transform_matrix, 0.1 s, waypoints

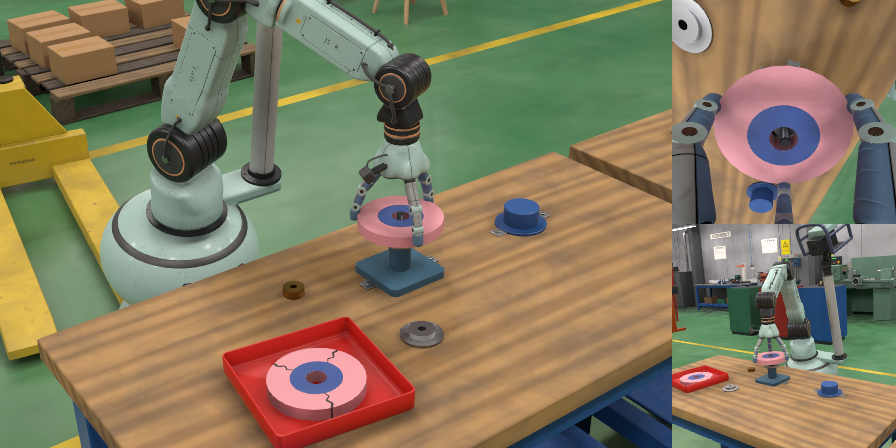R 419 175 965, -1 0 -100, -96 29 1, 142, tips 0 -80 147, 69 40 147, -69 40 147. Base. Camera 1614 -777 1786, -72 49 -48, 57 82 -2
matrix: -0.293 -0.956 -0.010 0.419 -0.956 0.293 0.000 0.175 0.003 0.010 -1.000 0.965; gripper: 0.142; thumb: 0.000 -0.080 0.147; index: 0.069 0.040 0.147; middle: -0.069 0.040 0.147
base: 0.000 0.000 0.000

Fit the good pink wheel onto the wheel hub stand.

matrix: -0.280 -0.960 -0.008 0.418 -0.960 0.280 0.003 0.175 -0.001 0.009 -1.000 0.968; gripper: 0.128; thumb: 0.000 -0.036 0.151; index: 0.008 0.006 0.145; middle: -0.009 0.005 0.143
base: 0.001 0.000 0.001
